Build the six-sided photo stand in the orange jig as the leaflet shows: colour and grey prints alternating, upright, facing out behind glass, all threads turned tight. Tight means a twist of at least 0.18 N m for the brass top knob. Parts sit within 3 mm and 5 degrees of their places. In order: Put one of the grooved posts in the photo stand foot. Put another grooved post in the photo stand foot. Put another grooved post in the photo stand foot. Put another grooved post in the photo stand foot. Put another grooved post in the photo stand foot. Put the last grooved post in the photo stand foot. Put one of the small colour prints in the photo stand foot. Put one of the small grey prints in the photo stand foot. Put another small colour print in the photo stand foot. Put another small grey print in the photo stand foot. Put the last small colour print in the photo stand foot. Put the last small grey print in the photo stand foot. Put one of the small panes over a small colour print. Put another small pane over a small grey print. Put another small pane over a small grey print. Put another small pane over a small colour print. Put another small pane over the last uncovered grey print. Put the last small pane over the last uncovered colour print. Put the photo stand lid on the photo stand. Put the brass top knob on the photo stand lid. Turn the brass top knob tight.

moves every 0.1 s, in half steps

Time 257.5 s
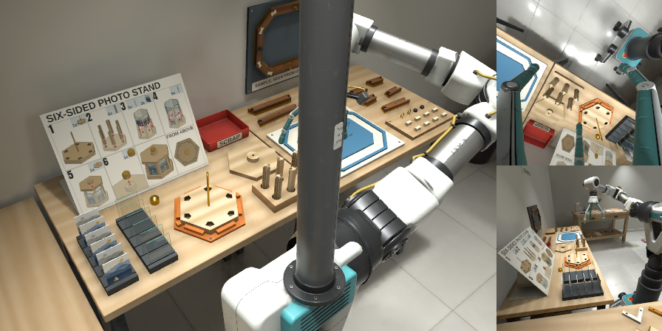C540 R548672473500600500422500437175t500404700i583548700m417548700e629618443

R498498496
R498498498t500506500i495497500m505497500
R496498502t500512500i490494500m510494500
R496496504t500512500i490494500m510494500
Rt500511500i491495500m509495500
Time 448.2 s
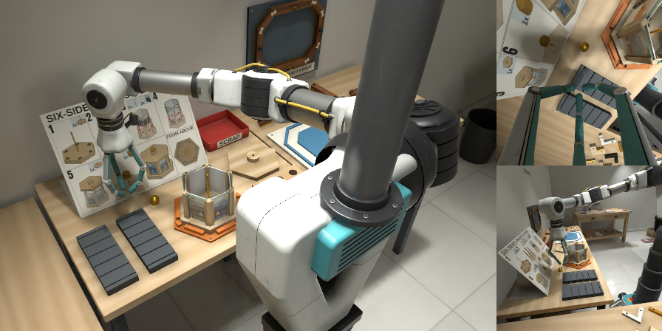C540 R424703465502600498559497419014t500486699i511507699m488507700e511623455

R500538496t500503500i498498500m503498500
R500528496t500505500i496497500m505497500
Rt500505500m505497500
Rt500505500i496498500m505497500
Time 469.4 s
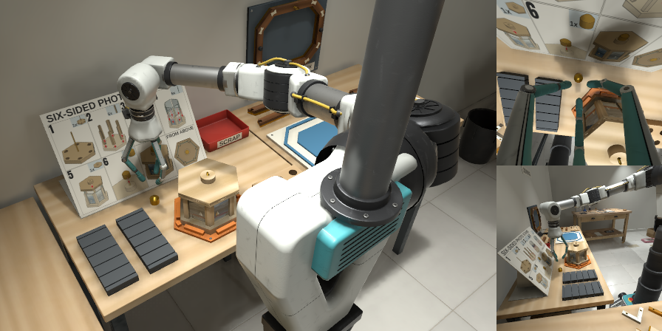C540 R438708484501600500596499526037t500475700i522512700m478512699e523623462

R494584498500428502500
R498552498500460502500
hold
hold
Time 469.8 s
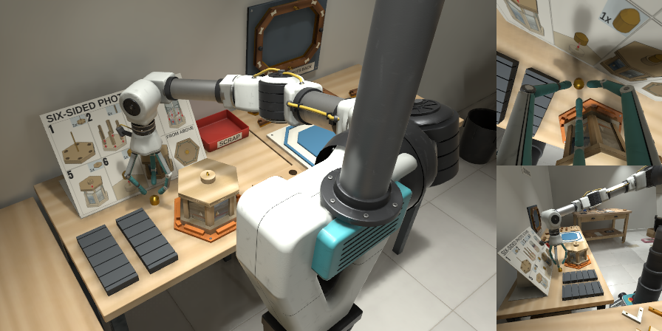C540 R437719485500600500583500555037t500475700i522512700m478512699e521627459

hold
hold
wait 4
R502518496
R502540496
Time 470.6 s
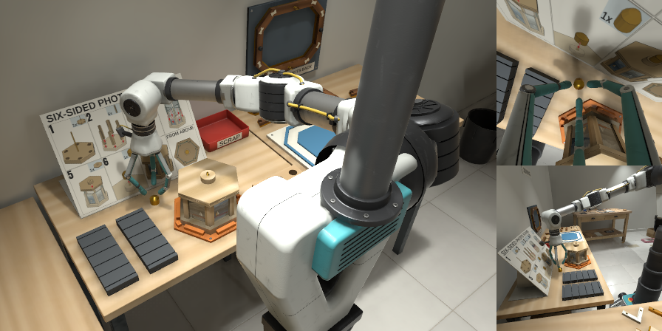C540 R437719485500600500583500555037t500475700i522512700m478512699e521628459

R502554496
R500552496
R500534496
R502518496
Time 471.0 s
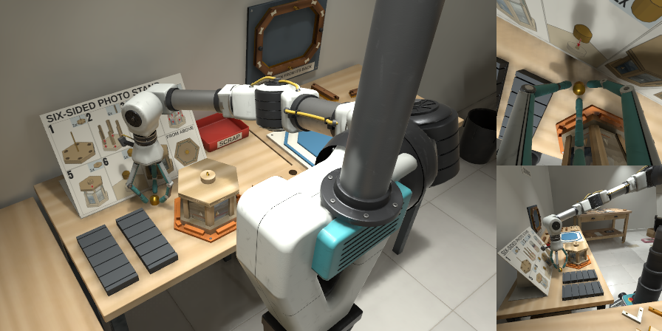C540 R437728484500600500583500555037t500475700i522512700m478512699e519631457

hold
hold
hold
R500500498t500503500i497499500m502499500
Rt500505500i496498500m504498500
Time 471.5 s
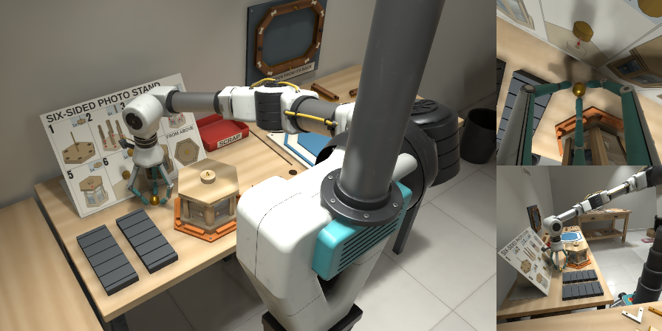C540 R437729484500600500583500555036t500476700i521512700m479512699e519632457

Rt500505500i496498500
Rt500505500i496497500m504498500
Rt500506500i496498500m504498500
Rt500501500i496498500m504498500
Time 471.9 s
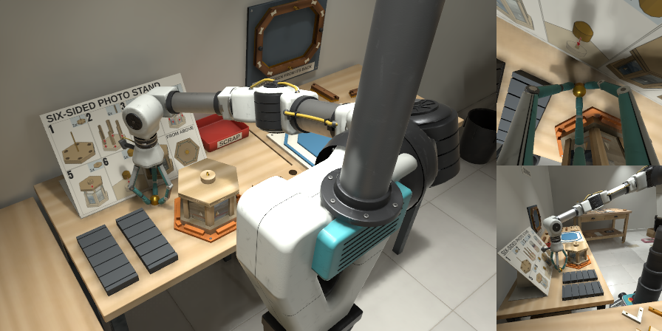C540 R437729484500600500583500555026t500481700i517510700m483510699e519632456

Rt500503499i496498499m503498499
Rt500508497i490493496m510494496
Rt500514495i484490493m516491494
Rt500514495i483489493m517490493
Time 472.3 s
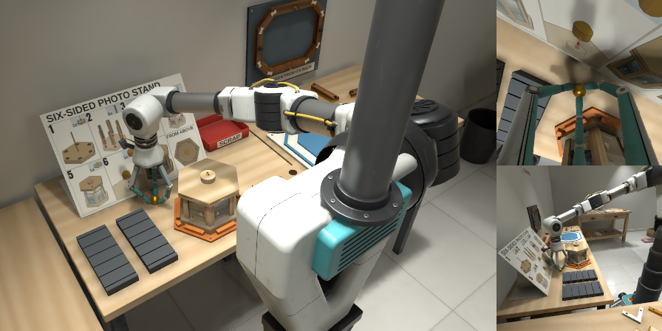C540 R437729484500600500583500555023t500483699i515509699m484509699e519632456

hold
hold
R500468496
R502434496
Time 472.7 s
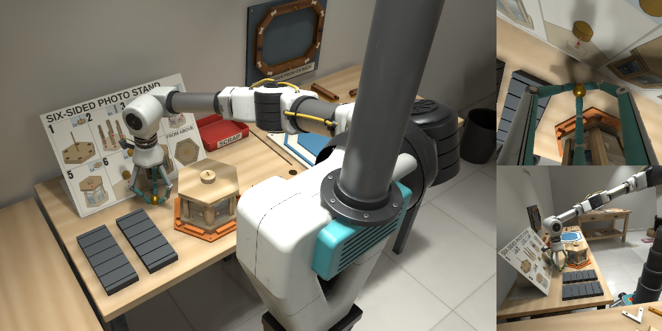C540 R437729484500600500583500555022t500483699i515509699m484509699e519632457

R506388496
R518360493500496500500
R536346488500470500500
R555348483500438498500
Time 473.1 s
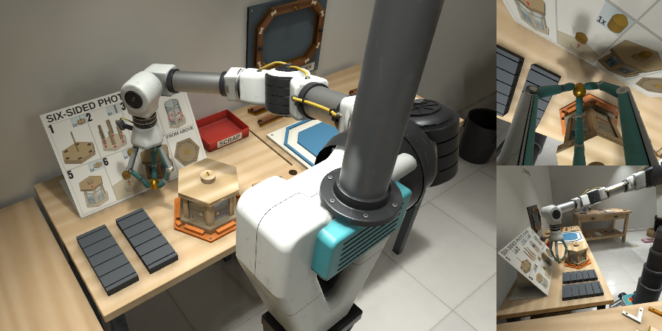C540 R438713484499600500583500556022t500483699i515509699m484509699e526623463

R573362481500404498500
R585378478500382498500
R591396476500370498500
R593408476498364498500
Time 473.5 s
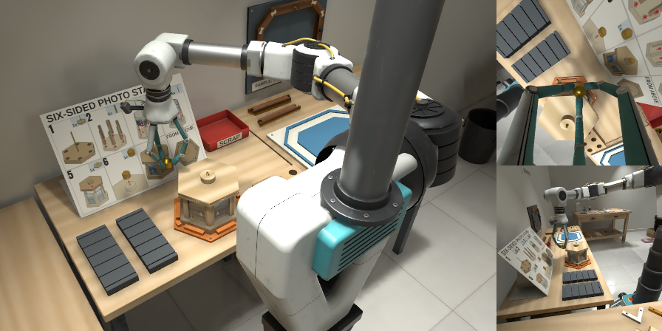C540 R451690481499600501537499593022t500483699i515509699m484509699e540614471

R595416476498362498500
R597422474498362498500
R601442473500362498500
R603468473500364498500
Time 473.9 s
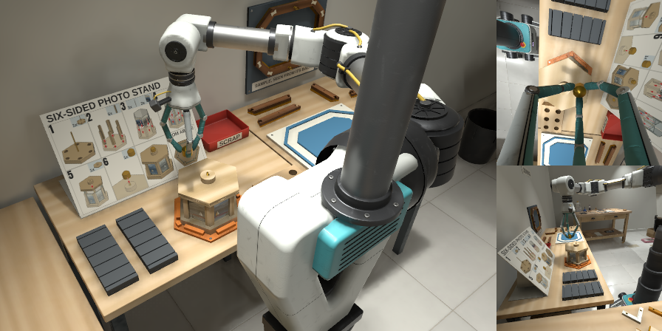C540 R466678478499600501463499593022t500483699i515509699m484509699e556607474

R581518478500372498500
R551560484498384498500
R524580491498412498500
R508574494500440498500
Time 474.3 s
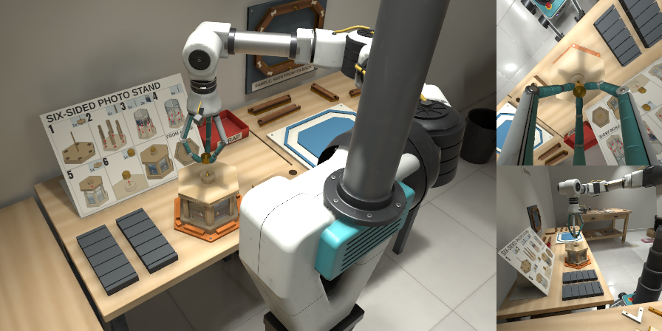C540 R477684475500600500415500552022t500483699i515509699m484509699e566609474

R502548498500466498500
hold
R500506496500494500500
hold
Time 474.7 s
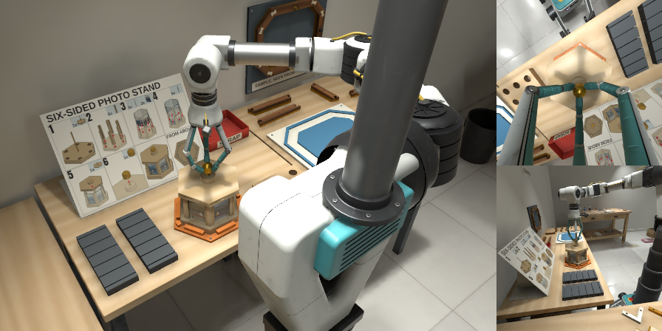C540 R477690475500600500408500539022t500483699i515509699m484509699e566612474

hold
hold
R500500496500520500500
R500504496500542500500
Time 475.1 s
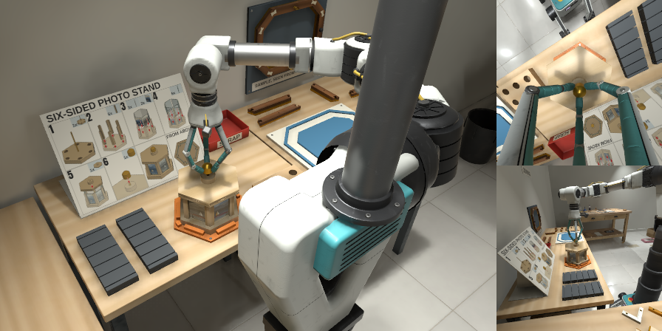C540 R477690475500600500409500540022t500483699i515509699m484509699e566612474

R500506496500578500500t500512496m517491493
R500506496502608500500
R500504496502632500500
R500502496502646500500
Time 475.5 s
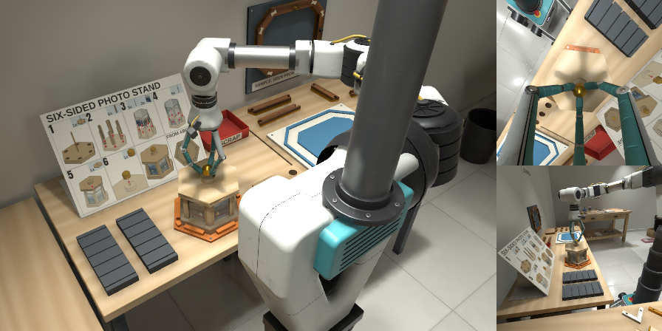C540 R477691475500600500439500579022t500483699i515509699m485509699e566613474

R498502498500654500500
R498502498500658502500
R498504498500658502500
R498502498500658500500
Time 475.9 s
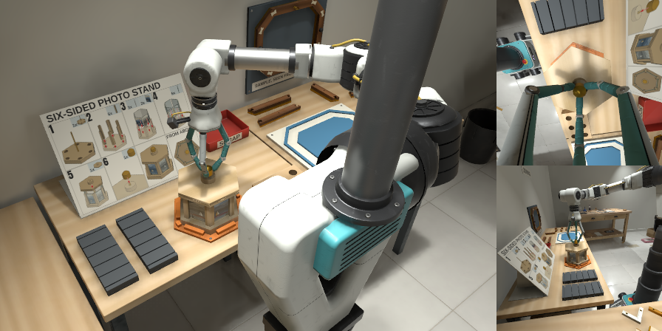C540 R477692475500600500519500598022t500483699i515509699m485509699e566616473

R500500498500658500500
R500498498500658500500
R500496498502658500500
R500498498502658500500
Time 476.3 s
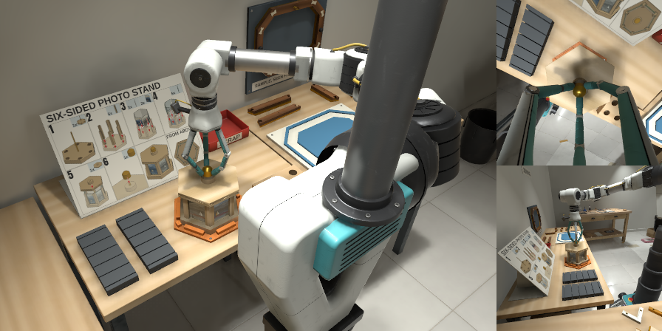C540 R477693475500600500587500550022t500483699i516508699m485510698e566618473

R500498498500658500500
R502498498500658500500
R502496498500658500500i482491493m515490494
R502496498500658500500
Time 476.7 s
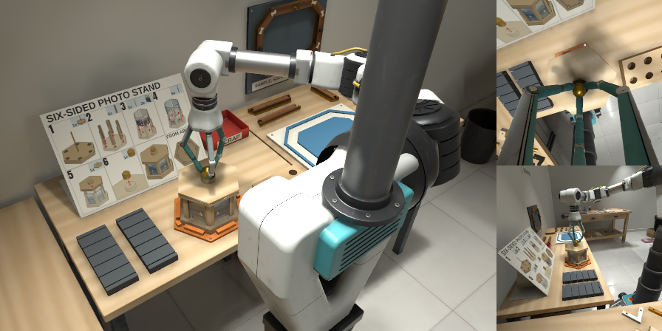C540 R477693475500600500594500467022t500483699i515508699m485509699e566621472

R500496498500658500500
R500496496500660500500
R500496496500660500500
R500496496500660500500
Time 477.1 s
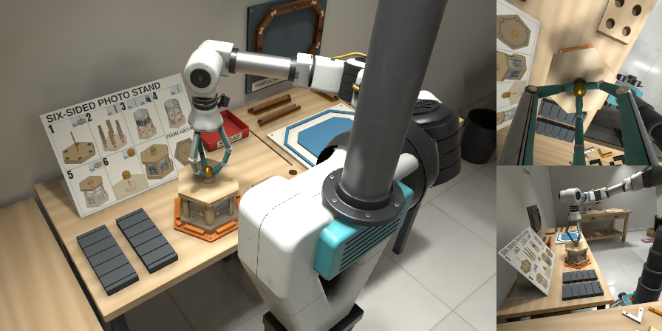C540 R477693475500600500536500407022t500483699i515508699m484509699e566624471

R500496496500658500500
R500498496500658500500e500514496
R500496496500658500500
R500496498500658500500
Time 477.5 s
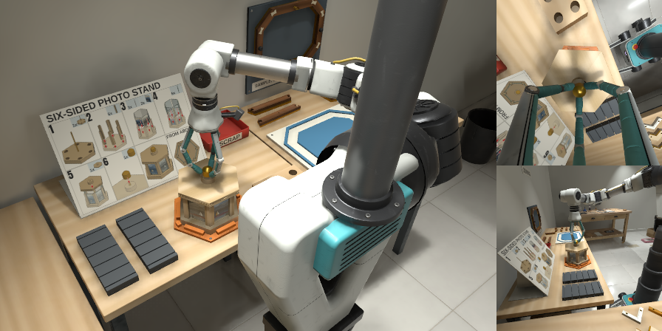C540 R477693475500600500453500412022t500483699i515508699m485509699e566626471

R500496498500658500500
R500496498500650500500
R500496498500612500500
hold
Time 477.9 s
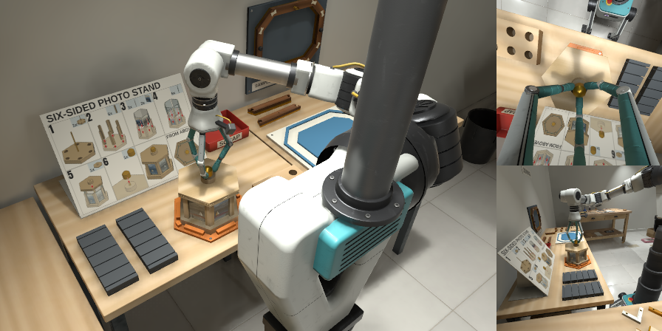C540 R477693475500600500404500472022t500483699i515509699m485509699e566629470

hold
hold
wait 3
Rt500509498i486493495m512492496
Rt500503500i495498499m504497499
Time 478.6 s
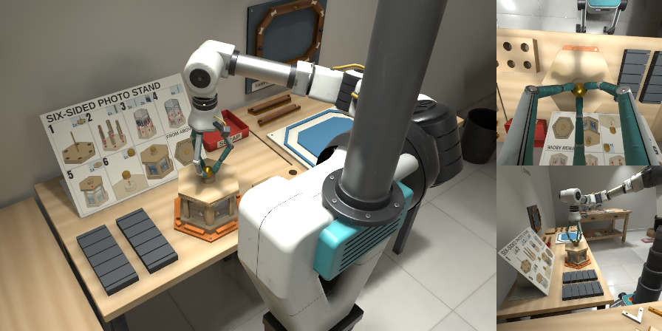C540 R477693475500600500401500484023t500483699i515509699m485509699e566630469

R500496496500494500500t500499500i501500500m499500500
R500498496500452500500i501501500m499501500
R500498496500404500500t500498499i501501499m499501499
R500498498500366500500t500498500i502501500m499501500
